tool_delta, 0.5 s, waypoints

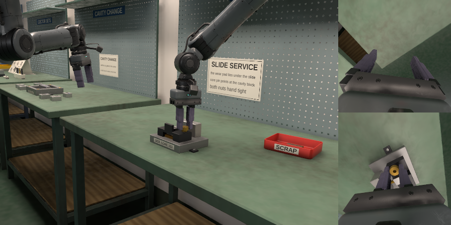R 58 257 1021, 0 100 0, -92 0 -39, 25. L -360 157 1358, 15 98 8, -14 10 -99, 94. Base. Camera 336, 0 20 98, 100 -2 0

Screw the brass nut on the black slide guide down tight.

R500500500500500636475 L500500500 B501500500
